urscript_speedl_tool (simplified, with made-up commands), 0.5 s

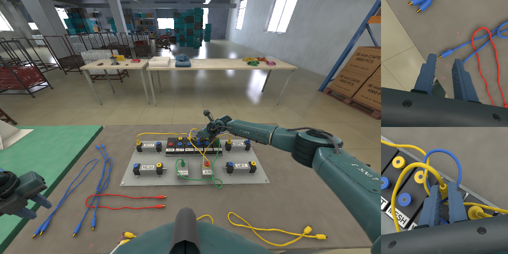R 49 497 547, -47 75 47, 70 -1 72, 11. L -457 434 144, 0 100 0, 62 0 79, 24. Base. Head -2 39. Camera 586, 0 63 78, 100 0 0

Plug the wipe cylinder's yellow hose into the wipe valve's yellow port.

right: speedl(in_tool([0.019, 0.000, -0.026, 0.01, 0.02, 0.00]), a=5)
right: rq_move(255)
left: speedl(in_tool([0.000, 0.000, 0.000, 0.00, 0.00, 0.00]), a=5)
left: rq_move(199)
set_base([0.000, 0.000, 0.000])
set_head([0.00, 0.00])
